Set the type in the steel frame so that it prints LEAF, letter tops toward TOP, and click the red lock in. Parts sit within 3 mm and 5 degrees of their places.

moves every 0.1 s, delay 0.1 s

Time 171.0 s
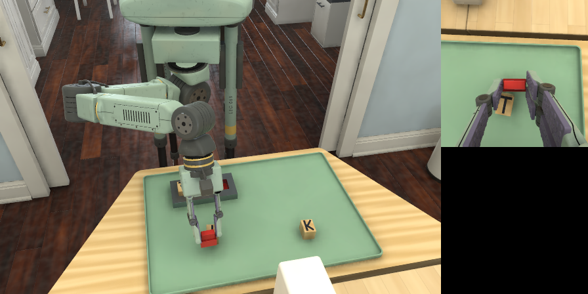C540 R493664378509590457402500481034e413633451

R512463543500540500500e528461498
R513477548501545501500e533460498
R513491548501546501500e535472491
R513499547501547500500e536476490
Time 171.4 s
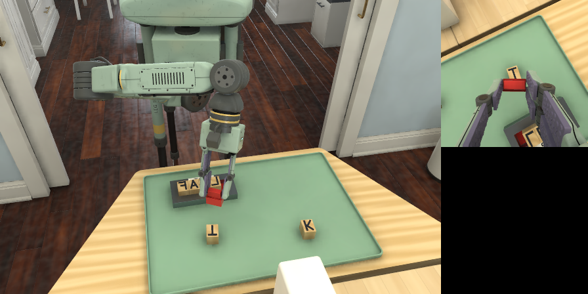C540 R498650396484590459407500536034e423617450

R513504548500548500500e536476493
R512509546500546501500e532484492
R511520544501544500500e527496488
R509531536501537500500e518503488
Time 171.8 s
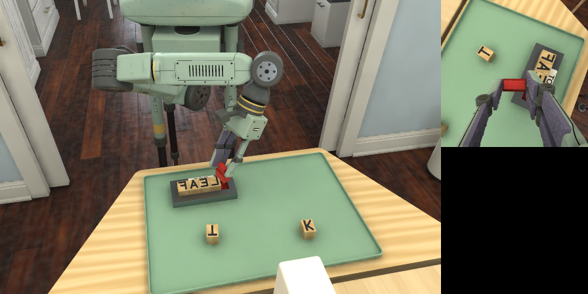C540 R504653416462590477449501586034e437608447

R506536526501526500500e511506490
R503534515501516500500
R501525506
R500515502
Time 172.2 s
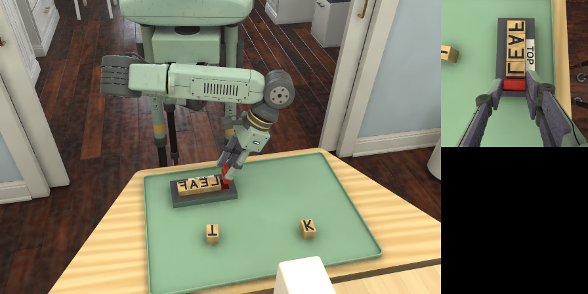C540 R506666425456589491481500598034e443610443

hold
hold
R500500499
hold
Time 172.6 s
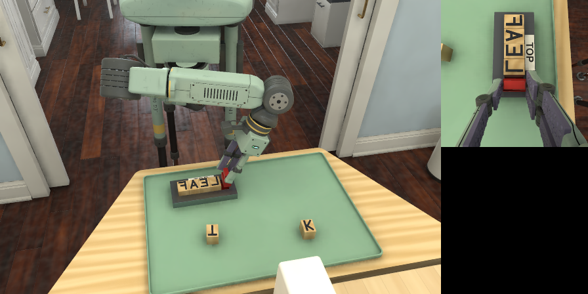C540 R506669425457590492481500598034e443611442

hold
R499501500
R497502500
hold
hold
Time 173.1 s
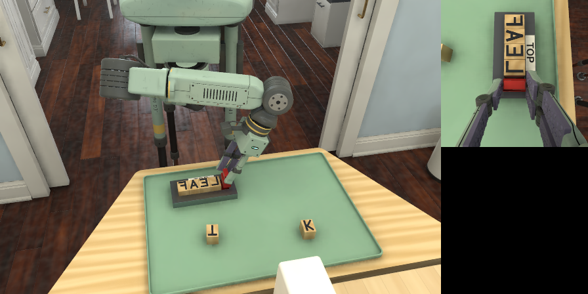C540 R505669425457590492481500598034e442611442

R500500500
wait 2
R498500500
R497501499
R498502499
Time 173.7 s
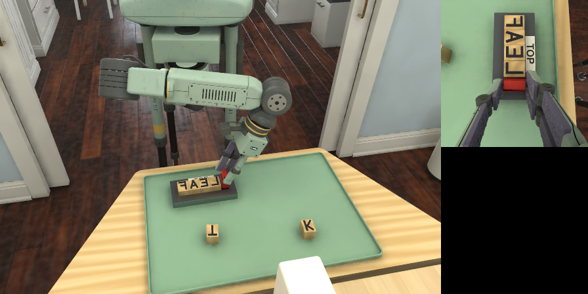C540 R505669425457590492481500598034e442611443

R499503500
R500504500
R500505500
R500507500
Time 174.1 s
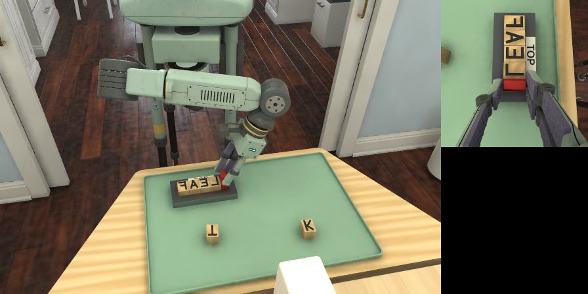C540 R504671425457590491481500598034e441612442

R500508500
R499509500
R498510500
R497513500
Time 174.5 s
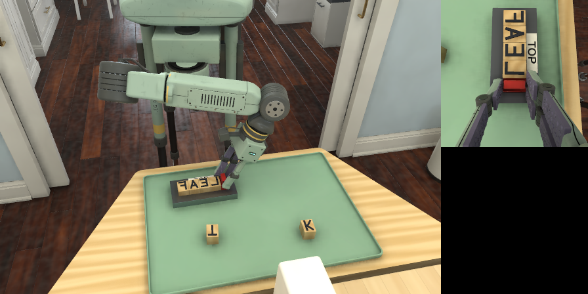C540 R504673425457590491481500598034e441613442

R496516499
R496516499
hold
hold
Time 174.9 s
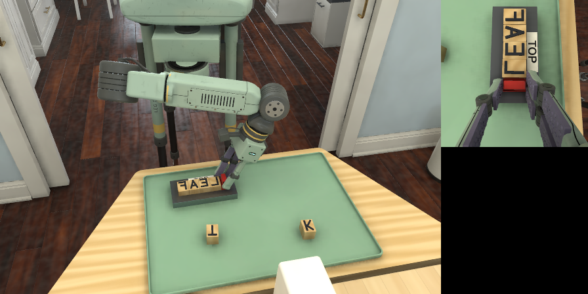C540 R504674425457590491480501598034e441613441

R498507500
R499500500
R499498500
hold
hold
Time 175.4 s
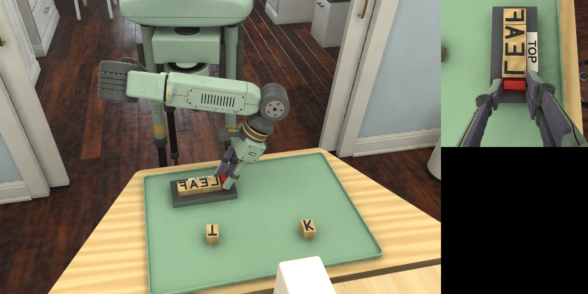C540 R504674425457590491480500598034e441613442

R500498500500500500521
Re500503498
hold
hold
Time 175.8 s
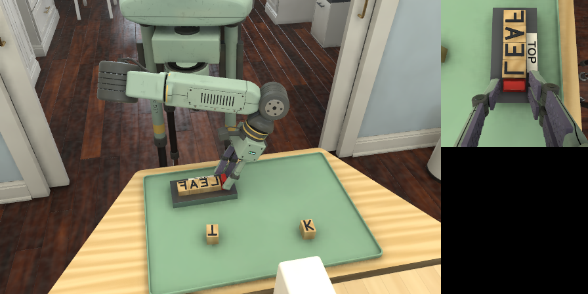C540 R504673425457590491480501598046e441613442

hold
hold
R500493500
R500481500
